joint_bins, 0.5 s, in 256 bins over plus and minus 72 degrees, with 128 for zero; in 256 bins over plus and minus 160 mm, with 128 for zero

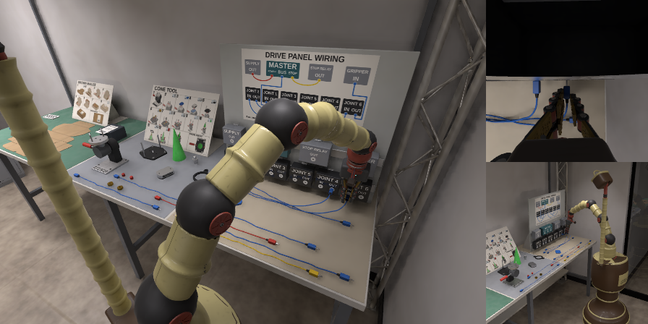R joints 10 32 16 71 6 50 -30, 769 -107 79, 18 5 -98, 28 -96 0, 13. Torso joints 103. Base. Camera -60 -323 736, 62 58 -54, 67 -74 -3

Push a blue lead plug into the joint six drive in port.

127 133 126 122 129 129 129 0 128 128 128 128
